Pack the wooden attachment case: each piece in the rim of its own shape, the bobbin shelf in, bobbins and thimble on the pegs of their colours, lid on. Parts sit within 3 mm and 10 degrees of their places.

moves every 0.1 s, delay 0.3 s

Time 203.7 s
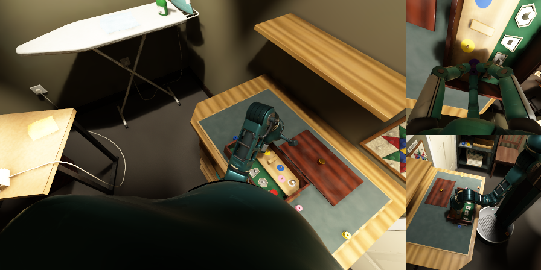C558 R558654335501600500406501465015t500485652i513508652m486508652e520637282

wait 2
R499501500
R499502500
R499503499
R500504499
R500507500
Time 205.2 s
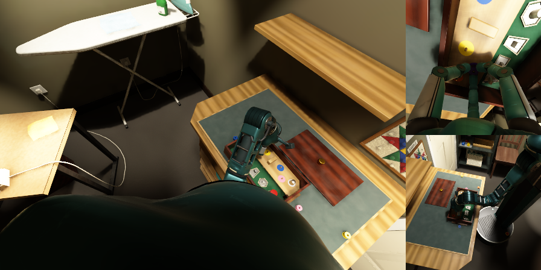C558 R558659335501600499406501465015t500485652i513508652m486508652e519638279

Rt500499500i501500500m499500500
R500499500t500498500i501501500m499501500
R500493499t500497500i502501500m498501500
R502486497500501500500t500497500i502501500m498501500
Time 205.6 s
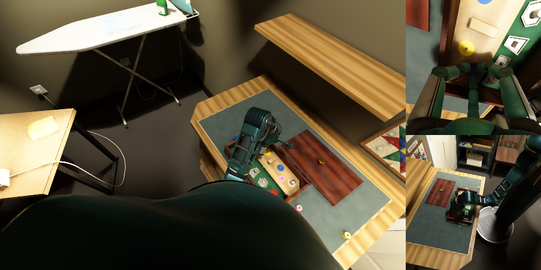C558 R558659335501600500406501465016t500484652i514508653m485509653e519638279

R509478489501506500500t500496500i504502500m496502500
R518475480502512500500i504502500
R528483466503519499500t500497500
R536493455505525498500
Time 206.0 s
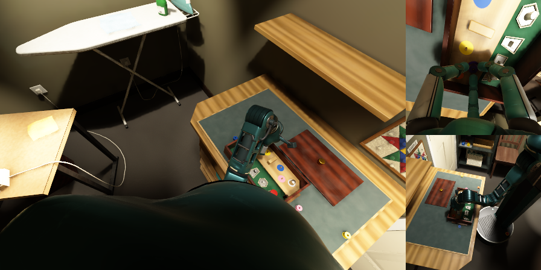C558 R558655334501600500406501466022t500480652i516509653m483510653e519638280

R540499450505529497500
R542500449505530497500
R542501449504531498500
R542500449503531499500
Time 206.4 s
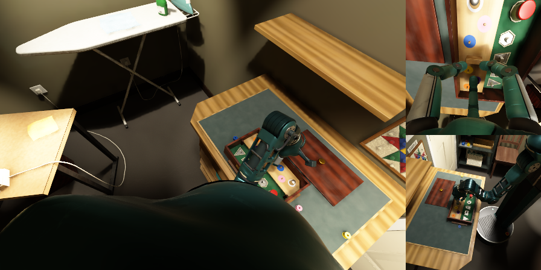C558 R571649319504600506400504497029t500477652i520511653m480511653e524638277

R543500449503530499500
R543500449503529499500
R542500449502528500500
R542500450501528501500
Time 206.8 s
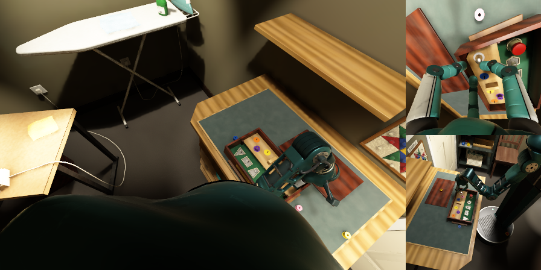C558 R590649297509599509409505542029t500477652i520511653m480511653e530639270

R543500450501527501500
R542501451501526502500
R538503455501523505500
R533509462500519507500
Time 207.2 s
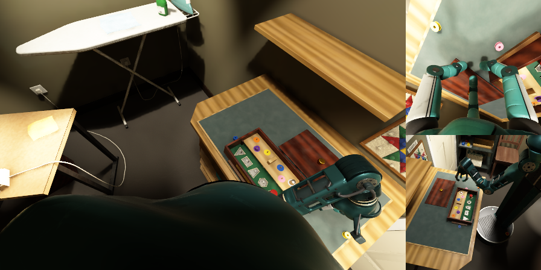C558 R608649275512599509434501575029t500477652i520511653m480511653e542635264

R523523474499512509500
R512535487499506509500
R504531497499502505500
R501521500499500502500
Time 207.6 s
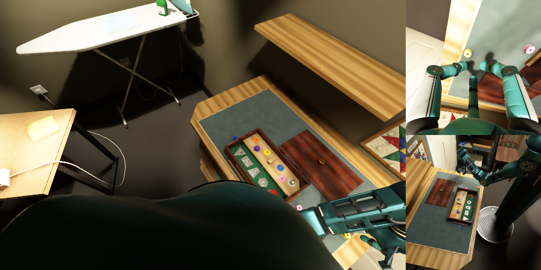C558 R623652257505600507461496592029t500477652i520511653m480511653e556628259

R500510501
hold
hold
hold
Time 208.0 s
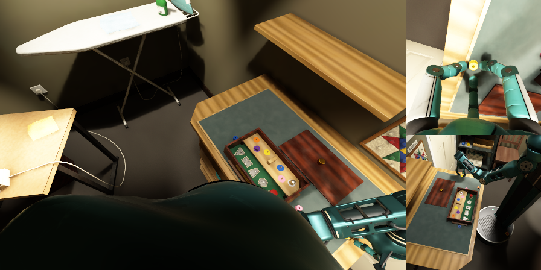C558 R625664255497600506464494593029t500477652i520511653m480511653e559626257

hold
R499502500
R499504500500501500500
R500506501
R500507501
R500507500
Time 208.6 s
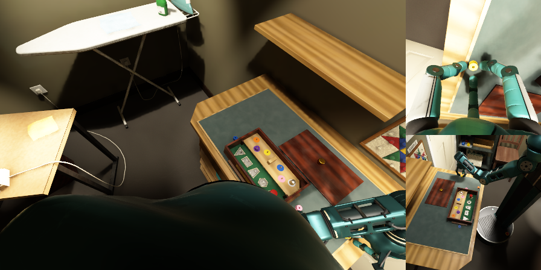C558 R625664255498600506464494593029t500477652i520511653m480511653e558626257

R500504500
R500502500
hold
hold
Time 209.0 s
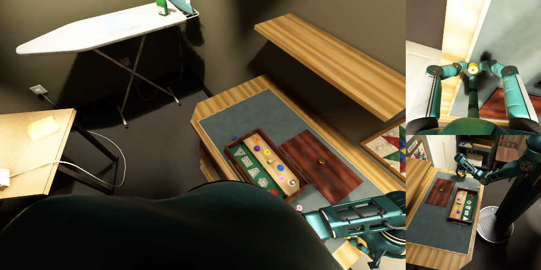C558 R625667255498600506465494594029t500477652i520511653m480511653e558627257

hold
Rt500504500i495497500m505497500
hold
Rt500504500i495497500m505497500
Rt500504501i495497500m505497500
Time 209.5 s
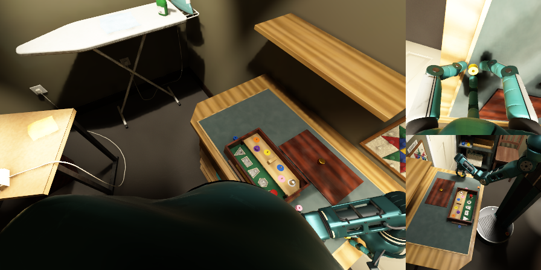C558 R625668255498600506465494594029t500477652i520511653m480511653e558627257

R500499500t500504501i495497500m505497500
R500498500t500501500i498499499m502499499
R500497500t500504497i494497496m506497496
R500496500t500507496i491495494m509495494
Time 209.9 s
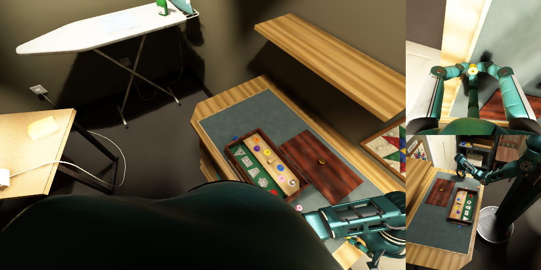C558 R625668255498600506465494594017t500482653i514508653m486508653e558627257

R500496500
R500496500t500506497
hold
hold
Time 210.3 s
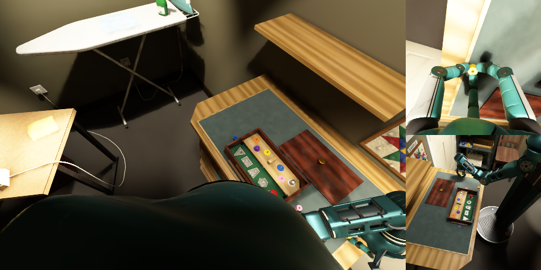C558 R625666255498600506465494594015t500483652i513508652m487508652e558627257

hold
R499498501500500499500
R499495501500502498500
R497487504501505492500
R495479507502509484500
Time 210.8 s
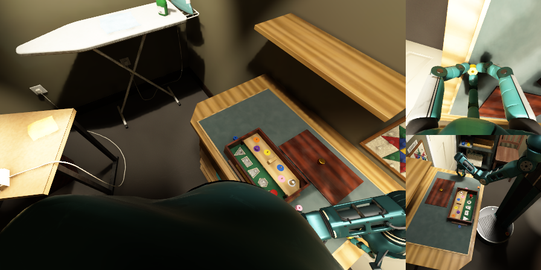C558 R625666255498600506465494594015t500483652i513507652m487508652e558626257

R495474511505513472500
R496472514509517461500i494496497m508495496
R501475518513520465500
R507480521517520477500
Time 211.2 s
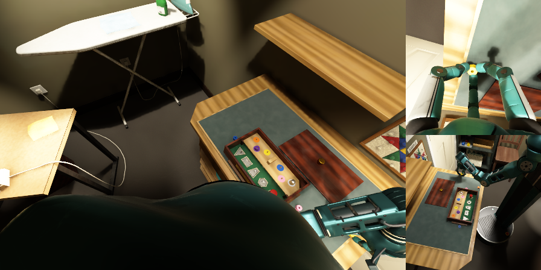C558 R624660257511599507472497596015t500483652i512507652m487508652e554629258

R515489523519519485500t500505498i495497498m506496497
R519497525520518490500i496498499m505496498
R519500527522517493500
R519500528522516495500m505496497
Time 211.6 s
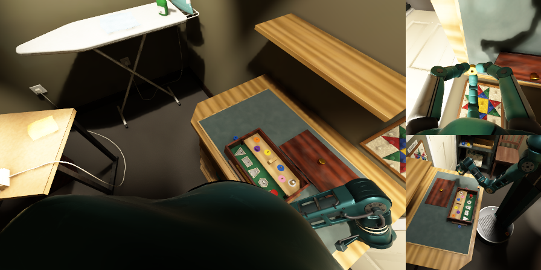C558 R627649264558581513496487599015t500483652i512507652m487508652e541637258

R517500529522515497500i495497498m506495497
R516500530523514499500i494497497m507495497
R512501530524514501500t500506497i494496496m507495496
R508500530524513502500t500507497i493496496m508494496
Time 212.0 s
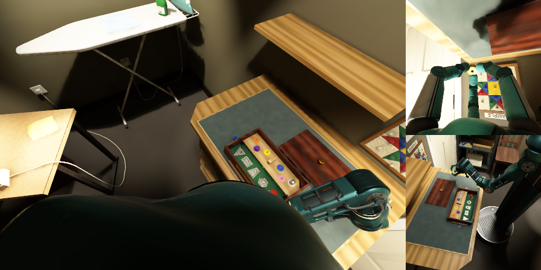C558 R635648276571568519518456588015t500483652i513507652m486508652e544635261

R500499529523512503500i494496497m508494496
R493500528523512504500m507494496
R488500527523512506500m507494496
R485500526524511507500m507494496
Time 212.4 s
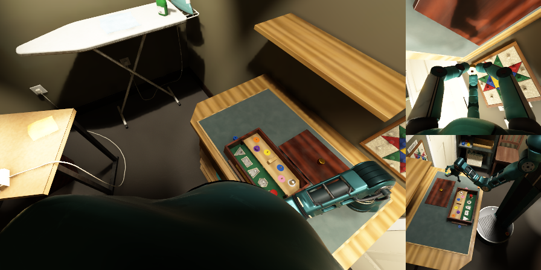C558 R640648289575560526535430562015t500483652i512507652m487508652e548632264

R484500525523511508500m507494496
R483500525522511510500m507494496
R482500525522510511500m507494496
R480500524521510512500i494496497m507494496
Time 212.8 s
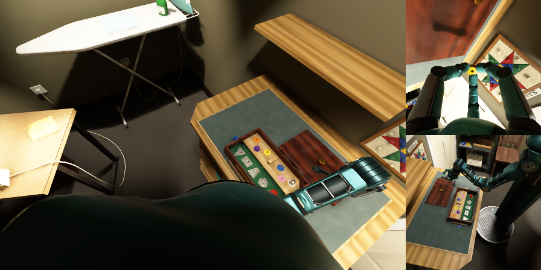C558 R636648302576556532549417527015t500483652i512507652m487508652e547632265

R477500521520511513500i494496497m507494496
R474500519520512514500i494496497m507493496
R470499517519512515500i494496497m507493496
R467499515517512516500i494496497m507493496
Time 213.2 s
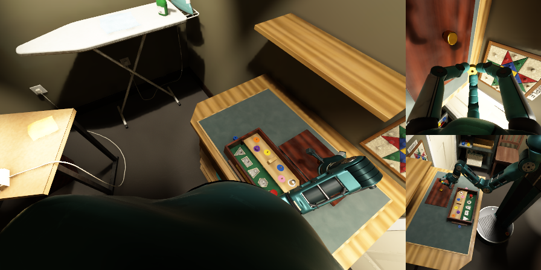C558 R628648313573557538564424492015t500483652i512507652m487508652e544634265

R465499512515512518500i494496497m507493496
R464500510514513519500i494496497m507493496
R464500508512514520500i495496497m507493495
R464500506509515521500i495496497m507493495
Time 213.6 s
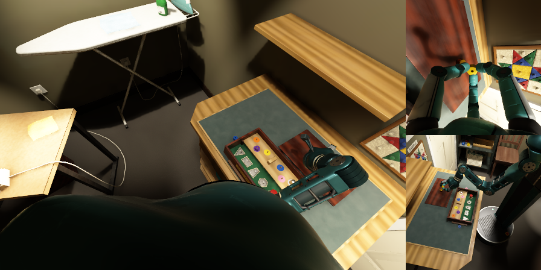C558 R615648320567562541574446460015t500483652i512507652m487508652e539637264

R465499505507516522500i495496497m507493496
R465499505505517523500i495496497m507493496
R466499505502518523500i495496497m507493496
R468500504500519522500i495496498m507493496
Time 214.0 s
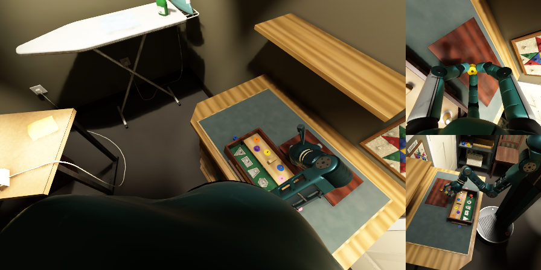C558 R598648324555573540575478437015t500483652i512507652m487507652e533640263

R471500505498520521500i495496498m507493496
R473500506496521520500i495496498m507493496
R476499508494521518500i495496497m507493496
R479499509492521516500i495496497m507493496
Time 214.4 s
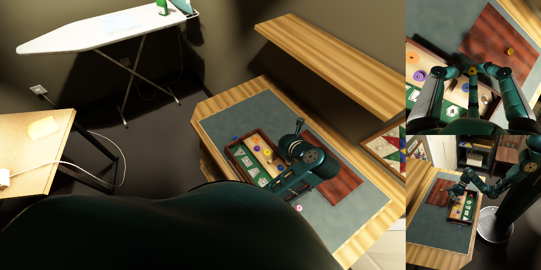C558 R583648325538587530558503419015t500483652i513507652m487508652e530640265

R484500510492519513500i495496497m507493496
R489500510492515510500t500506497i497497498m505494496
R493502507493510508500t500505498i498498499m504494497
R496506504494507505500i498498499m504494497
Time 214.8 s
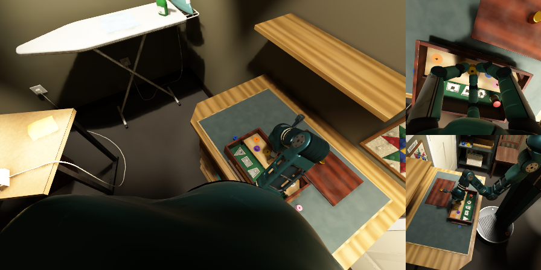C558 R572648328520597513528507404015t500483652i512507652m487508652e530638271

R498511502497503503500t500506498i498497499m504494498
R500514501499501501500i497497499m504494498
R500511500i497497498m505494497
R500506500i497497498m505494497
